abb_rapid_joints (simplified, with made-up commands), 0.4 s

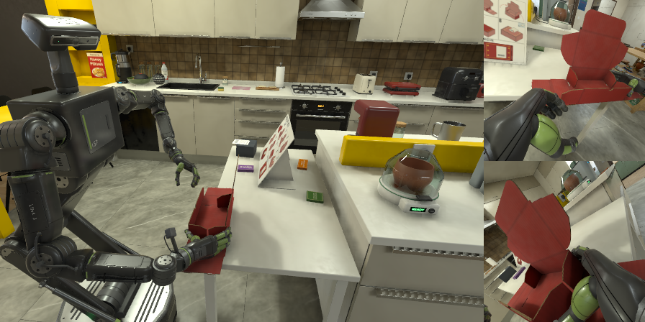R joints 9 22 -14 77 109 -49 -12, 476 -96 779, -9 97 -21, 99 10 3, 96, tips 15 -27 114, 21 122 113, 4 121 117, -12 121 112, -25 116 93. L joints 38 81 -92 126 128 14 -10, 320 185 797, 3 -75 -66, -100 -4 1, 50, tips 15 -15 124, 21 -79 126, 4 -79 126, -13 -80 122, -27 -82 109. Torso joints 394. Base. Camera 630 -802 1394, -5 90 -43, 100 7 2
T_ROB_R: MoveAbsJ [9.2,21.6,-14.1,76.9,108.9,-49.2,-12.4], v10, fine, tool0;
T_ROB_R: g_MoveTo 96.0;
T_ROB_R: Set_thumb [15.1,-27.1,114.2];
T_ROB_R: Set_index [21.2,121.7,113.0];
T_ROB_R: Set_middle [4.2,120.9,116.9];
T_ROB_R: Set_ring [-11.8,120.9,112.5];
T_ROB_R: Set_little [-25.4,116.1,93.1];
T_ROB_L: MoveAbsJ [37.9,80.7,-92.1,125.6,127.8,14.4,-9.9], v10, fine, tool0;
T_ROB_L: g_MoveTo 49.8;
T_ROB_L: Set_thumb [15.2,-14.6,124.4];
T_ROB_L: Set_index [21.4,-79.4,125.6];
T_ROB_L: Set_middle [4.2,-79.5,125.7];
T_ROB_L: Set_ring [-12.6,-79.6,121.7];
T_ROB_L: Set_little [-27.3,-81.6,109.2];
Set_torso [393.6];
Set_base [0.0,0.0,0.0];

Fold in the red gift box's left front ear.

T_ROB_R: MoveAbsJ [8.6,20.1,-14.2,73.8,110.4,-50.3,-11.7], v40, fine, tool0;
T_ROB_R: Set_thumb [15.5,-12.7,120.8];
T_ROB_R: Set_index [20.9,116.8,115.2];
T_ROB_R: Set_middle [4.0,113.6,119.4];
T_ROB_R: Set_ring [-12.3,119.9,113.2];
T_ROB_R: Set_little [-27.9,114.8,94.5];
T_ROB_L: MoveAbsJ [38.7,70.9,-89.4,119.8,132.2,13.5,-10.2], v150, fine, tool0;
T_ROB_L: g_MoveTo 50.2;
T_ROB_L: Set_thumb [15.3,-14.8,124.4];
T_ROB_L: Set_index [21.4,-79.6,125.6];
T_ROB_L: Set_middle [4.2,-79.6,125.7];
T_ROB_L: Set_ring [-12.6,-79.0,121.6];
T_ROB_L: Set_little [-27.4,-81.3,109.2];
Set_base [0.1,0.0,0.0];
